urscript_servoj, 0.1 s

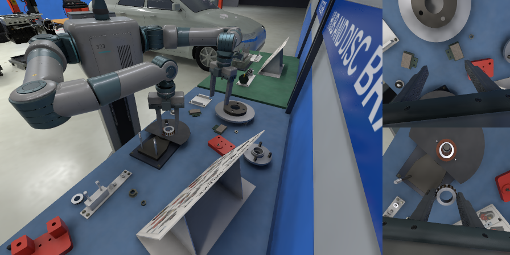R joints 87 14 -85 106 -92 95 -55, 522 27 142, 0 0 -100, 55 83 0, 52. L joints 90 63 -82 121 -86 97 -33, 499 343 179, 0 0 -100, 100 -1 0, 90. Torso joints 680. Base. Camera 1021 -265 607, -60 50 -62, 62 78 2
servoj([1.5156, 0.2433, -1.4830, 1.8454, -1.6097, 1.6545, -0.9609]) # right
rq_move(151) # right
servoj([1.5691, 1.1065, -1.4345, 2.1167, -1.5028, 1.6853, -0.5691]) # left
rq_move(76) # left
set_torso([0.680])
set_base([0.000, 0.000, 0.0000])

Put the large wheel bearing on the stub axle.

servoj([1.5283, 0.1707, -1.4801, 1.9738, -1.5755, 1.6588, -0.8972]) # right
rq_move(171) # right
servoj([1.5668, 1.1067, -1.4355, 2.1174, -1.5054, 1.6832, -0.5690]) # left
set_torso([0.682])
set_base([0.000, 0.000, -0.0006])
